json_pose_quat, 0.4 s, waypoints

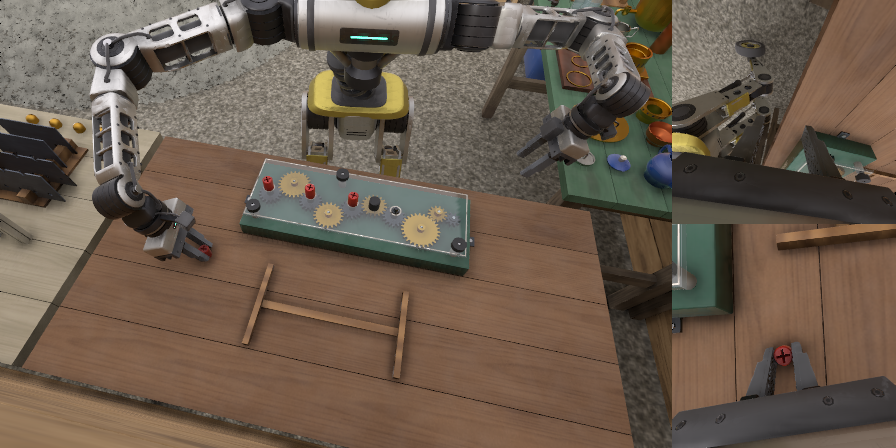R 473 -330 861, 0 42 -91, 100 0 0, 21. L 257 372 947, -3 -37 -93, 100 -9 0, 48. Base. Camera 809 -50 1559, -51 0 -86, -4 100 2
{"right": {"position": [0.473, -0.330, 0.861], "rotation": [0.152, -0.690, -0.691, -0.152], "gripper": 0.021}, "left": {"position": [0.257, 0.372, 0.947], "rotation": [0.129, 0.724, 0.663, -0.139], "gripper": 0.048}, "base": [0.000, 0.000, 0.000]}

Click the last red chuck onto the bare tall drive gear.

{"right": {"position": [0.473, -0.327, 0.880], "rotation": [0.151, -0.691, -0.691, -0.152], "gripper": 0.000}}
